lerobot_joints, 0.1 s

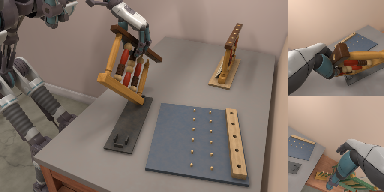R joints 130 64 -50 105 -98 107 -144, 641 -391 514, 0 0 -100, 100 0 0, 119, tips 21 -14 152, 30 130 154, 6 130 155. L joints 139 41 -93 134 70 -96 104, 583 61 239, 0 -1 -100, -98 -22 0, 11, tips 21 -43 153, 34 -72 154, 9 -76 155. Torso joints 377. Base. Camera 1012 -674 627, -38 73 -57, 89 46 0
{"right_j1.pos": 130.1, "right_j2.pos": 64.2, "right_j3.pos": -49.9, "right_j4.pos": 105.3, "right_j5.pos": -98.2, "right_j6.pos": 106.8, "right_j7.pos": -144.5, "right_grip.pos": 100, "right_thumb_x.pos": 21.3, "right_thumb_y.pos": -13.6, "right_thumb_z.pos": 151.9, "right_index_x.pos": 30.0, "right_index_y.pos": 129.6, "right_index_z.pos": 153.6, "right_middle_x.pos": 5.7, "right_middle_y.pos": 130.3, "right_middle_z.pos": 154.5, "left_j1.pos": 138.7, "left_j2.pos": 41.3, "left_j3.pos": -92.8, "left_j4.pos": 134.1, "left_j5.pos": 69.6, "left_j6.pos": -96.2, "left_j7.pos": 103.9, "left_grip.pos": 9, "left_thumb_x.pos": 20.6, "left_thumb_y.pos": -42.6, "left_thumb_z.pos": 153.1, "left_index_x.pos": 33.9, "left_index_y.pos": -72.1, "left_index_z.pos": 154.0, "left_middle_x.pos": 9.1, "left_middle_y.pos": -75.8, "left_middle_z.pos": 155.2, "t1.pos": 377.2, "forward.pos": 0.0, "left.pos": 0.0, "turn_left.pos": 0.0}

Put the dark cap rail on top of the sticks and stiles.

{"right_j1.pos": 130.1, "right_j2.pos": 63.9, "right_j3.pos": -50.0, "right_j4.pos": 104.9, "right_j5.pos": -98.4, "right_j6.pos": 106.8, "right_j7.pos": -144.6, "right_grip.pos": 100, "right_thumb_x.pos": 21.2, "right_thumb_y.pos": -13.5, "right_thumb_z.pos": 151.9, "right_index_x.pos": 30.0, "right_index_y.pos": 129.5, "right_index_z.pos": 153.6, "right_middle_x.pos": 5.7, "right_middle_y.pos": 130.2, "right_middle_z.pos": 154.5, "left_j1.pos": 137.0, "left_j2.pos": 40.9, "left_j3.pos": -94.4, "left_j4.pos": 134.1, "left_j5.pos": 67.3, "left_j6.pos": -96.0, "left_j7.pos": 104.6, "left_grip.pos": 0, "left_thumb_x.pos": 21.6, "left_thumb_y.pos": -44.1, "left_thumb_z.pos": 153.2, "left_index_x.pos": 33.8, "left_index_y.pos": -72.3, "left_index_z.pos": 154.7, "left_middle_x.pos": 9.5, "left_middle_y.pos": -73.1, "left_middle_z.pos": 154.4, "t1.pos": 376.6, "forward.pos": 0.0, "left.pos": -0.1, "turn_left.pos": 0.0}
